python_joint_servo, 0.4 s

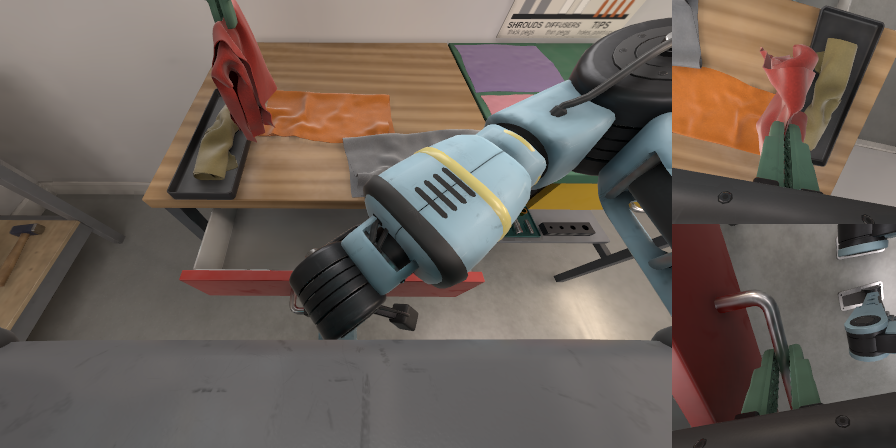R joints 132 6 -109 130 78 -76 35, 303 -4 693, 8 -1 -100, -100 0 -8, 12. L joints 154 17 -99 57 112 -104 41, 627 148 995, 0 1 -100, 0 100 1, 3. Torso joints 241. Base. Head 0 60. Camera 231 0 1123, 50 0 -87, 0 -100 0
right.servo_j([2.302, 0.106, -1.907, 2.266, 1.367, -1.319, 0.616])
right.gripper.move(0.012)
left.servo_j([2.686, 0.296, -1.722, 1.001, 1.952, -1.811, 0.716])
left.gripper.move(0.003)
torso.move(0.241)
base.move(0.000, 0.000, 0.000)
head.move(-0.002, 1.046)

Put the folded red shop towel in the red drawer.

right.servo_j([2.263, 0.108, -1.884, 2.285, 1.422, -1.298, 0.626])
right.gripper.move(0.000)
left.servo_j([2.686, 0.296, -1.722, 1.003, 1.953, -1.811, 0.716])
left.gripper.move(0.000)
head.move(-0.002, 1.044)
